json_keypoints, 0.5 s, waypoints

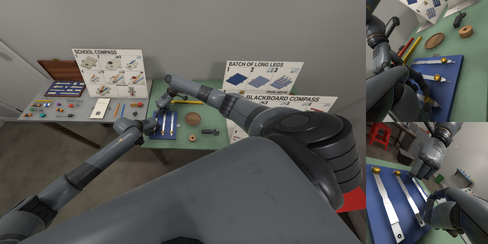R 564 -88 21, -2 14 -99, -14 98 14, 0, tips 35 77 94, 30 110 121, 6 40 65, -13 38 59. L 456 13 24, 1 1 -100, -42 91 1, 2, tips 17 -32 107, 25 -58 109, 6 -44 67, -13 -41 59. Base. Head -24 61. Camera 109 -26 696, 44 -19 -88, -40 -92 0
{"right": {"points": [566.9, -104.8, 139.8, 565.8, -97.7, 19.6, 563.1, -78.1, 22.5], "thumb": [35.0, 77.2, 94.1], "index": [29.5, 109.9, 120.6], "middle": [5.6, 40.2, 64.9], "ring": [-13.0, 37.8, 59.5]}, "left": {"points": [454.8, 11.5, 144.2, 450.8, 23.0, 24.3, 460.3, 2.7, 24.1], "thumb": [17.1, -31.9, 107.1], "index": [24.9, -57.6, 109.1], "middle": [5.6, -44.1, 66.7], "ring": [-13.3, -40.6, 58.5]}, "base": [0.0, 0.0, 0.000], "head": [-0.413, 1.073]}

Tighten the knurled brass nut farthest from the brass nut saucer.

{"right": {"points": [567.0, -104.6, 137.8, 565.9, -98.3, 17.6, 563.1, -78.7, 20.3], "thumb": [35.0, 77.0, 94.3], "index": [29.6, 107.5, 121.5], "middle": [5.6, 39.6, 65.0], "ring": [-12.8, 37.8, 59.4]}, "left": {"points": [454.8, 9.8, 143.5, 457.0, 20.4, 23.5, 452.6, 0.3, 23.4], "thumb": [18.2, -38.4, 104.8], "index": [24.5, -51.7, 105.9], "middle": [5.6, -45.1, 63.2], "ring": [-13.3, -41.9, 57.1]}, "base": [0.0, 0.0, -0.001]}
